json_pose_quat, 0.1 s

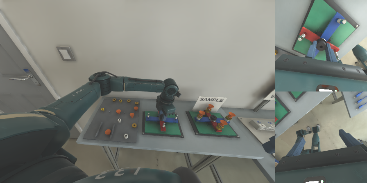R 331 -279 258, 0 0 -100, 0 -100 0, 110. L 475 47 63, 0 0 -100, -76 -65 0, 29. Base. Camera 108 36 504, 72 33 -61, 42 -91 0
{"right": {"position": [0.331, -0.279, 0.258], "rotation": [0.000, -1.000, 0.001, 0.000], "gripper": 0.110}, "left": {"position": [0.475, 0.047, 0.063], "rotation": [0.002, 0.907, -0.421, -0.002], "gripper": 0.029}, "base": [0.000, 0.000, 0.000]}

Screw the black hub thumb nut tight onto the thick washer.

{"left": {"rotation": [0.004, 0.770, -0.638, 0.001], "gripper": 0.000}}
